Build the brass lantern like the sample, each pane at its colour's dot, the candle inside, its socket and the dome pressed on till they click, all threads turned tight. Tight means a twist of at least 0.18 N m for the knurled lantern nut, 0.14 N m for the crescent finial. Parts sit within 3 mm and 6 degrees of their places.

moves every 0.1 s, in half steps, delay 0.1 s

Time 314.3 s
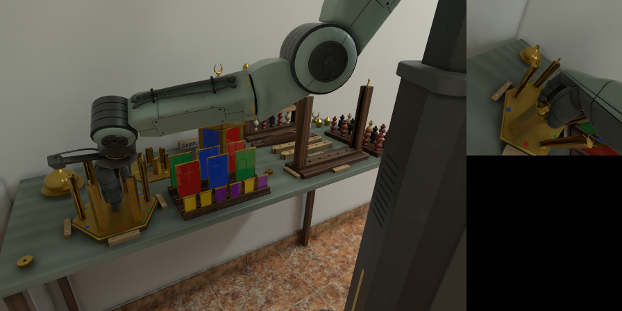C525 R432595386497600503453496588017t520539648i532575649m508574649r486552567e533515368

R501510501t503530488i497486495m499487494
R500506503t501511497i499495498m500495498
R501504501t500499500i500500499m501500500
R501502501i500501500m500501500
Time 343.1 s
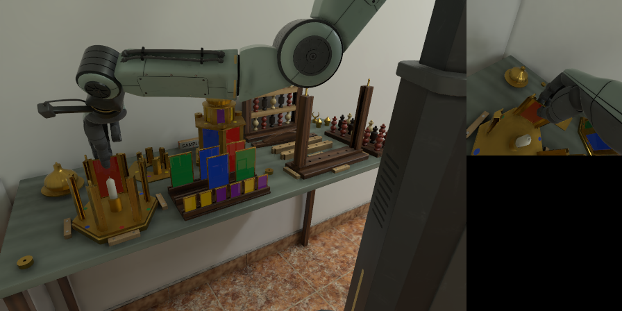C525 R424576401495600507451492587002t519545649i530567650m508567650r487552567e531513373

R501480499t500495500i500505500m500506500r500500501
R504460501t500498500i500502499m500502499r500498504
R524450506499500499500t500496500i500504500m500504500r500498505
R549454512t500496500i500505500m500504500r500499506
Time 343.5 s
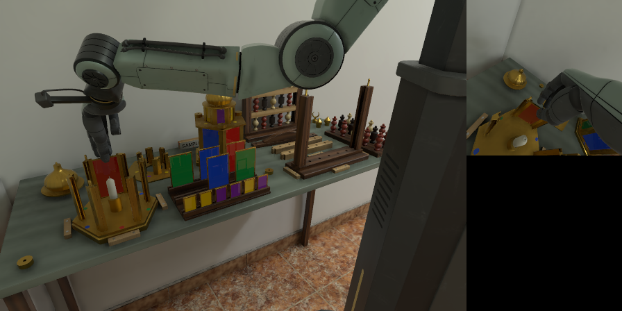C525 R424570401495600507451492587009t519542649i530570650m508570650r487551569e532514373

R576468518499500499500t500496500r500499506
R597484524r500499506
R607494528497500497500r500498505
R610500528497502497500
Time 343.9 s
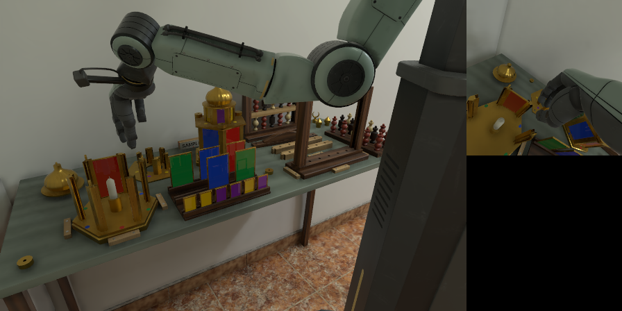C525 R442563405496600505451493587017t519538649i530575650m508574650r487549577e546522375

R611502527497502497500
R613504528r500500501
R613506528498500496500
R613508528498502496500
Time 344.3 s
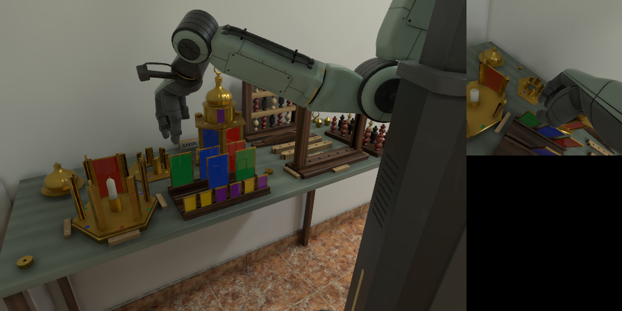C525 R467564411497600503451495587017t519538649i530575650m508574650r487548579e567529376

R613508528
R613508528497502497500
R609510527
R603512527500500497500
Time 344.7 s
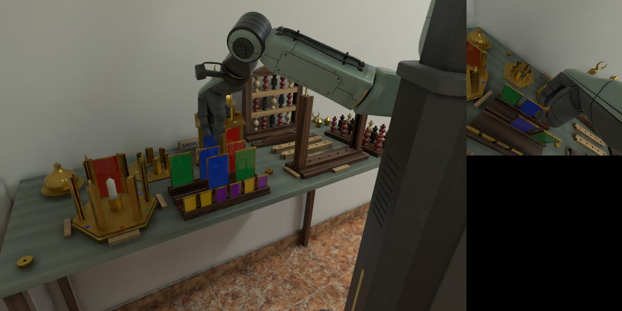C525 R492565417498600501452498588017t519538649i530575650m508574650r487548580e589531373

R591512522500500497500
R576510518
R556512513500502497500
R537512510
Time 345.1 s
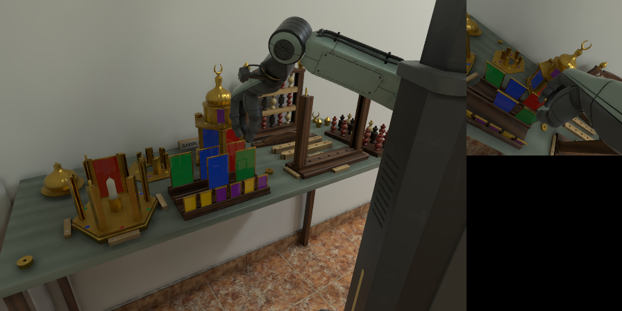C525 R510568422499600501452499588018t519538649i530575650m508574650r487548580e606530367

R519508506
hold
hold
hold
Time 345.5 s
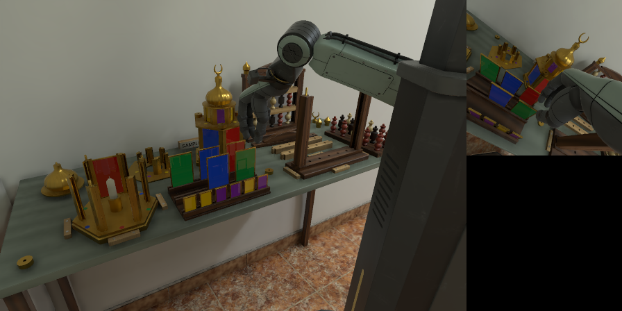C525 R514569423499600501453499588018t519538649i530575650m508574650r487548580e610529364

hold
R491504495
R481512491499498499500
R478522488
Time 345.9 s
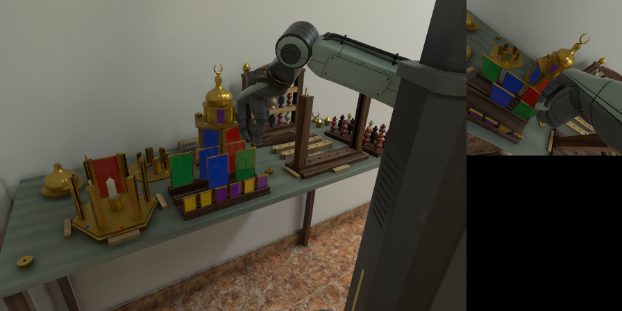C525 R513570422500600501453499588018t519538649i530575650m508574650r487548580e610529365

R480528489
R484530494
R493530496
R499524499
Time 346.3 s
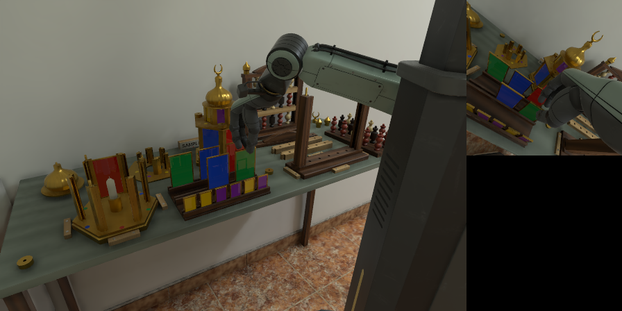C525 R509576420501600500452500588018t519538649i530575650m508574650r487548580e607530366

R500518500
hold
hold
hold
